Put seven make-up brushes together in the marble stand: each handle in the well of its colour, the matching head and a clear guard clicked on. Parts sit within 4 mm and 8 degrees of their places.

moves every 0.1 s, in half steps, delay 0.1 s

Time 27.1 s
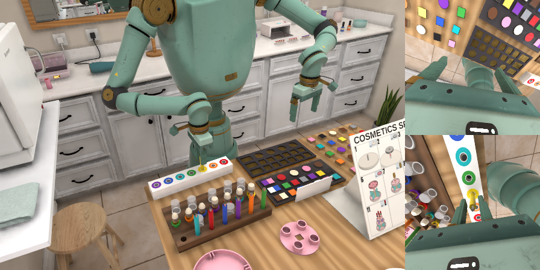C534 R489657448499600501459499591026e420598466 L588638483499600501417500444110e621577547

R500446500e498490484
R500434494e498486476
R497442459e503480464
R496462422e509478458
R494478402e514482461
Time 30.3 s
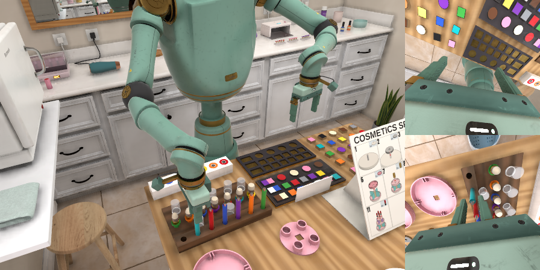C534 R486654380500600501460499592026e448589440 L588638483499600501417500444110e621577547

R501518502
R501510502
hold
R500500500
hold
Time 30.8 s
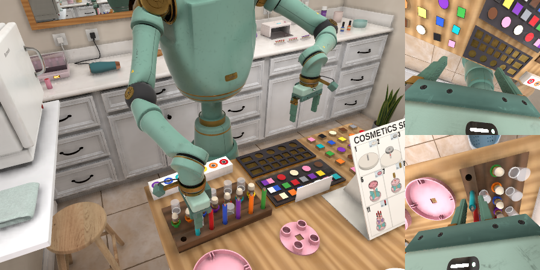C534 R486658380500600501460499592026e449589440 L588638483499600501417500444110e621577547

R500498500500500500474
hold
hold
hold
R500492500
R500476500
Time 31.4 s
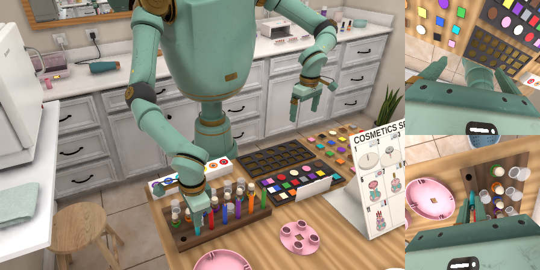C534 R486658380500600501460499592012e449589440 L588638483499600501417500444110e621577547

R500456500
R499436502
R494430516
R488440541
R482460565
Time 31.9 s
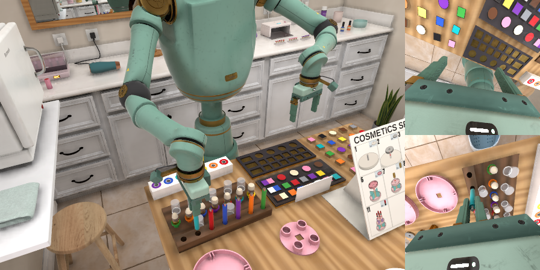C534 R485644382500600500460500592012e440588440 L588638483499600501417500444110e621577547

R477480583
R475492590e430508540
R473498592e432504541
R476502594e434498541
R476504594e436492540
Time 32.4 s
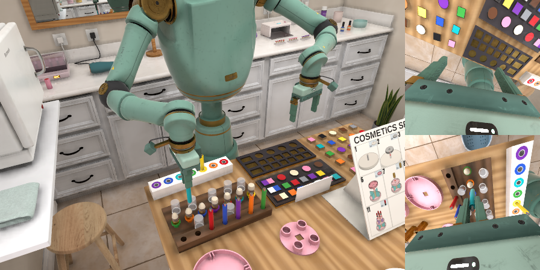C534 R479640404499600499460500591012e422589450 L588638483499600501417500444110e621577547

R474506594e439488541
R474506594502498499500e443486540
R475508592e447486541
R475512585e455488539
R480514572e464492537
